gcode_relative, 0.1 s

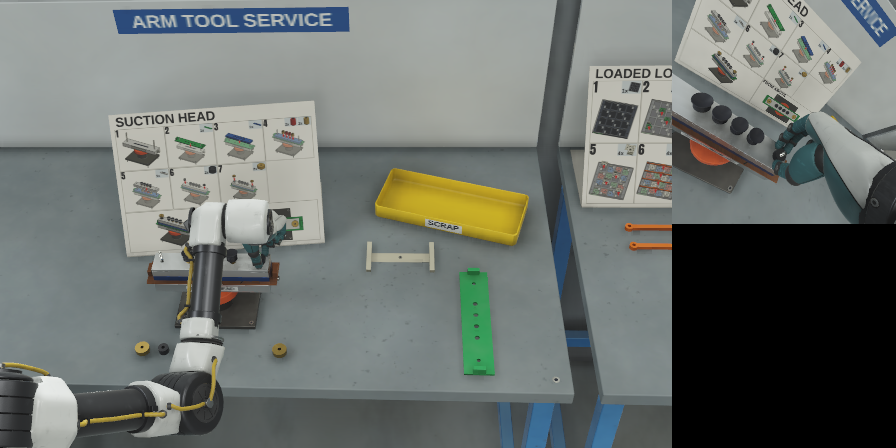R 566 -427 141, 0 1 -100, 100 -1 0, 16, tips 15 31 124, 24 62 125, 6 63 125, -10 41 66, -22 39 60. Base. Camera -596 -681 1379, 71 6 -70, 4 -100 -5

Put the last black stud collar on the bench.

G91 G1 X-0.8 Y0.1 Z1.3 A0.0 B0.0 C0.0 S0.0
M100 (thumb) 0.1 2.6 -0.6
M100 (index) -0.1 -1.4 -0.6
M100 (middle) 0.0 -1.7 0.2
